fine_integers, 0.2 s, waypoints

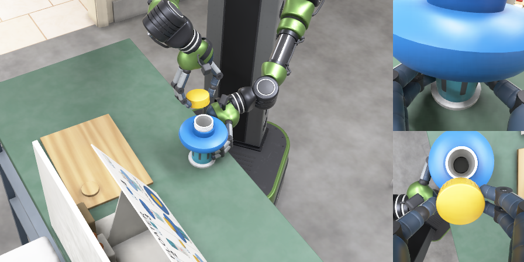R 575 55 1079, 14 15 -98, 70 -71 0, 49, tips 0 -32 145, 12 34 147, -12 34 146. L 607 84 935, 96 -17 -23, -17 -99 0, 49, tips 0 33 144, 12 -33 146, -12 -33 147. Base. Camera 1685 398 2145, -67 -21 -72, -32 95 3
57495,5536,107877,-28209,-11512,-2872,4908,0,-3221,14457,1152,3350,14653,-1152,3442,14649,60696,8374,93454,23763,-2057,18805,4905,0,3278,14434,1151,-3345,14649,-1152,-3330,14664,0,0,0

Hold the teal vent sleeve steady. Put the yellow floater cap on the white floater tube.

59596,7063,107407,-28364,-12521,-1890,3411,0,-1674,14158,1151,1899,14351,-1152,1892,14349,60675,8405,92880,23852,-2029,18680,3429,0,1197,13872,1151,-1541,14253,-1152,-1429,14164,9,6,1
